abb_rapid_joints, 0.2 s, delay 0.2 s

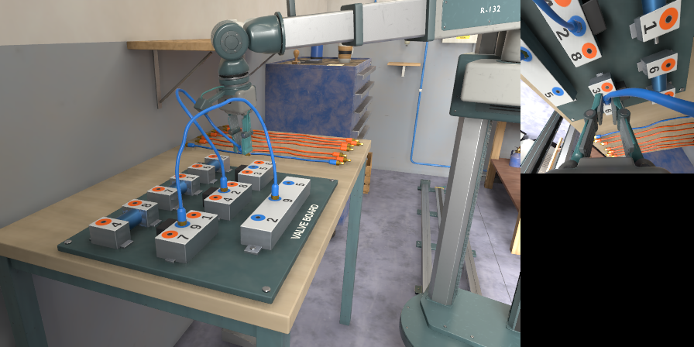R joints 44 84 131 127 -6 -90 -39, 531 -490 115, -16 0 -99, -7 -100 1, 12. Torso joints 698. Base. Camera 1192 42 355, -76 -55 -34, -59 81 0
MoveAbsJ [43.5,83.7,130.6,126.7,-6.2,-90.5,-38.9], vmax, fine, tool0;
g_MoveTo 12.4;
Set_torso [698.3];
Set_base [0.0,0.0,0.0];

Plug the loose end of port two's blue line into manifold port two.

MoveAbsJ [39.6,82.8,83.7,79.9,1.7,-78.3,-21.6], vmax, fine, tool0;
g_MoveTo 0.3;
Set_base [-0.1,0.0,0.0];
